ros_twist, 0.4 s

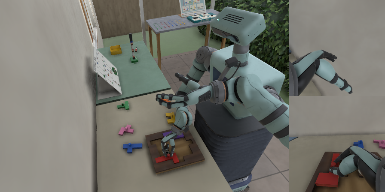R 451 134 46, 17 72 -67, 97 -26 -4, 6, tips 13 26 104, 13 51 106, 6 38 53. L 473 216 549, 63 -77 8, -77 -61 16, 81, tips 13 10 103, 18 -89 104, 3 -89 105. Base. Camera 607 590 848, -12 -76 -64, -97 23 -10

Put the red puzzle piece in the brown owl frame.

right_twist: {linear: {x: 0.033, y: -0.101, z: 0.096}, angular: {x: 0.01, y: -0.03, z: -0.32}}
right_gripper: {position: 0.020}
right_thumb: {thumb_x: 0.000, thumb_y: -0.025, thumb_z: 0.001}
right_index: {index_x: -0.001, index_y: 0.024, index_z: 0.000}
right_middle: {middle_x: 0.000, middle_y: -0.003, middle_z: 0.008}
left_twist: {linear: {x: 0.000, y: 0.000, z: 0.000}, angular: {x: 0.00, y: 0.00, z: 0.00}}
left_gripper: {position: 0.081}
left_thumb: {thumb_x: 0.000, thumb_y: 0.000, thumb_z: 0.000}
left_index: {index_x: 0.000, index_y: 0.000, index_z: 0.000}
left_middle: {middle_x: 0.000, middle_y: 0.000, middle_z: 0.000}
cmd_vel: {linear: {x: 0.000, y: 0.000}, angular: {z: 0.000}}
